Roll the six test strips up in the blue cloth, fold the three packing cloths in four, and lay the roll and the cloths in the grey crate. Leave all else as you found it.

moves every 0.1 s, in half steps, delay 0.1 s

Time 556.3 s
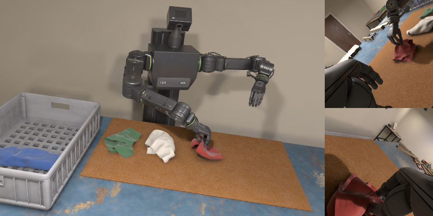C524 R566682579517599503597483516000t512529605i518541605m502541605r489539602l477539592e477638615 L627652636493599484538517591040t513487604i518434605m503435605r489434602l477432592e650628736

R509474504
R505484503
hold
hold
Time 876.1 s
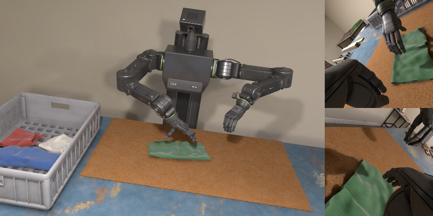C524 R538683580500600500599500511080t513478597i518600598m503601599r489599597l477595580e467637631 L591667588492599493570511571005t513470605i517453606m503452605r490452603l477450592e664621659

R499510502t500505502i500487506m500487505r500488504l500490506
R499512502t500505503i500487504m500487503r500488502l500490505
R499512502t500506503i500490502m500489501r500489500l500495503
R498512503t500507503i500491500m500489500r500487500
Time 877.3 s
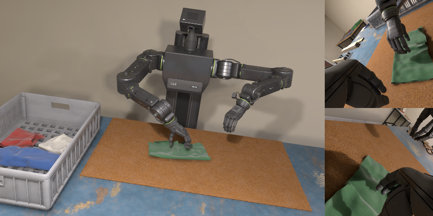C524 R538689580500600500599500511051t513506605i518569605m504571605r490573602l477574592e468641632 L591667588492599493570511571005t513470605i517453606m503452605r490452603l477450592e664621659

R499504502t500501499i500503500m500502500
R499504502m500501500
R498504503
hold
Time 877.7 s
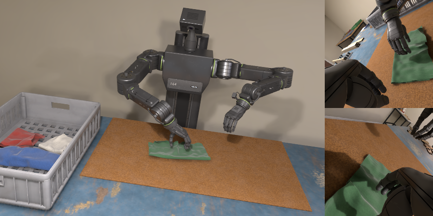C524 R538691580500600500599500511051t513508604i518571605m503571605r490573602l477574592e468641632 L591667588492599493570511571005t513470605i517453606m503452605r490452603l477450592e664621659

hold
R499500502
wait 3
R499504502
R497510500498500499500
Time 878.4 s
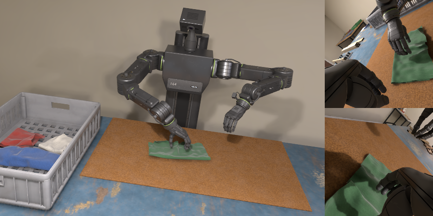C524 R538691580500600500599500511051t513507604i518572605m503571605r490573602l477574592e468642632 L591667588492599493570511571005t513470605i517453606m503452605r490452603l477450592e664621659

R497516500500500497500
R497518500
R500516500
R500512500500500497500
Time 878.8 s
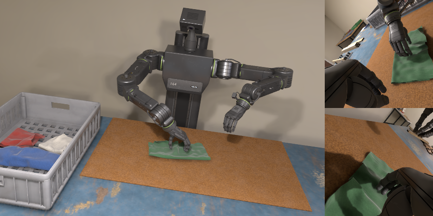C524 R538694580501600500599499511051t513507604i518572605m503571605r490573602l477574592e468643632 L591667588492599493570511571005t513470605i517453606m503452605r490452603l477450592e664621659

hold
R499502502
hold
R498500503
hold
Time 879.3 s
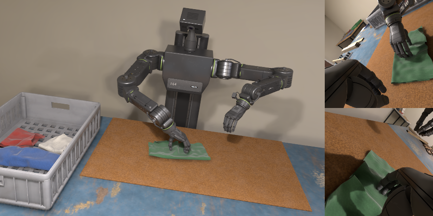C524 R538695579502600500599498511051t513507604i518572605m503571605r490573602l477574592e469645632 L591667588492599493570511571005t513470605i517453606m503452605r490452603l477450592e664621659

Rt500504500i500497500m500497500r500497500l500497500
Rt500506500i500495500m500495500r500495500l500495500
Ri500495500m500495500r500495500l500495500
Rt500505500i500495500m500495500r500495500l500495500
Rt500505500i500495500m500495500r500495500l500495500
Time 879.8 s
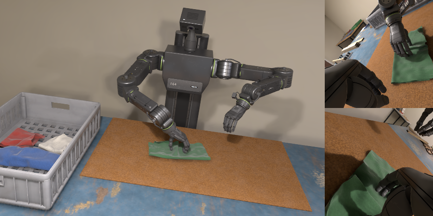C524 R538695579502600500599498511043t513511604i518567605m504567605r490568602l477569592e468645632 L591667588492599493570511571005t513470605i517453606m503452605r490452603l477450592e664621659

Ri500495500m500495500r500495500l500495500
Rt500504500i500495500m500495500r500495500l500495500
Rt500504500i500495500m500495500r500495500l500495500
Rt500504500i500495500m500495500r500495500l500495500
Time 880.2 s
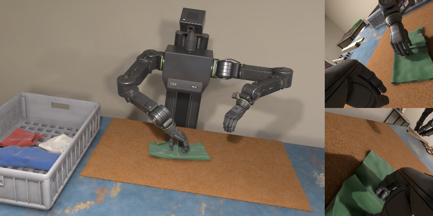C524 R538695579502600500599498511034t513514604i518561605m504561605r490562602l477562592e468645632 L591667588492599493570511571005t513470605i517453606m503452605r490452603l477450592e664621659

Rt500505500i500495500m500495500r500495500l500495500
R499500502t500505500i500495500m500495500r500496500l500495500
Rt500505500i500495500m500495500r500496500l500495500
Rt500506500i500494500m500495500r500496500l500495500
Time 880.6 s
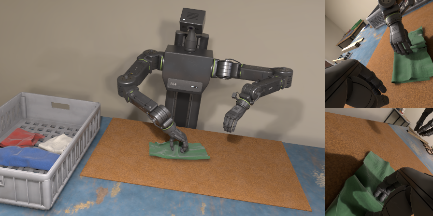C524 R538695579502600500599498511025t513517605i518555605m504555605r490556602l477556592e468645632 L591667588492599493570511571005t513470605i517453606m503452605r490452603l477450592e664621659

Rt500506500i500494500m500495500r500496500l500495500
Rt500506500i500494500m500495500r500495500l500495500
Rt500507500i500494500m500495500r500495500l500495500
Rt500507500i500493500m500494500r500495500l500495500
